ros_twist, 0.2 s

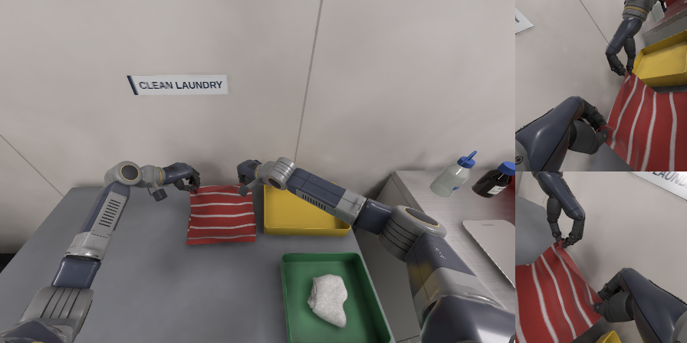R 625 48 151, 21 15 -97, 76 59 26, 0, tips 13 40 125, 21 51 126, 4 51 126, -13 47 122, -27 49 109. L 609 229 150, 19 -18 -97, -72 65 -26, 0, tips 16 -43 122, 21 -58 125, 4 -57 124, -13 -54 122, -28 -56 110. Base. Head 0 44. Camera 118 1 706, 72 0 -70, 0 -100 0

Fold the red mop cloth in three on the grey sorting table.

right_twist: {linear: {x: 0.008, y: -0.001, z: -0.012}, angular: {x: 0.00, y: 0.00, z: 0.00}}
right_gripper: {position: 0.000}
right_thumb: {thumb_x: 0.000, thumb_y: 0.000, thumb_z: 0.000}
right_index: {index_x: 0.000, index_y: 0.000, index_z: 0.000}
right_middle: {middle_x: 0.000, middle_y: 0.000, middle_z: 0.000}
right_ring: {ring_x: 0.000, ring_y: 0.000, ring_z: 0.000}
right_little: {little_x: 0.000, little_y: 0.000, little_z: 0.000}
left_twist: {linear: {x: 0.006, y: 0.000, z: -0.011}, angular: {x: 0.00, y: 0.00, z: 0.00}}
left_gripper: {position: 0.000}
left_thumb: {thumb_x: 0.000, thumb_y: 0.000, thumb_z: 0.000}
left_index: {index_x: 0.000, index_y: 0.000, index_z: 0.000}
left_middle: {middle_x: 0.000, middle_y: 0.000, middle_z: 0.000}
left_ring: {ring_x: 0.000, ring_y: 0.000, ring_z: 0.000}
left_little: {little_x: 0.000, little_y: 0.000, little_z: 0.000}
cmd_vel: {linear: {x: 0.000, y: 0.000}, angular: {z: 0.00}}
head: {pan: 0.00, tilt: 0.00}
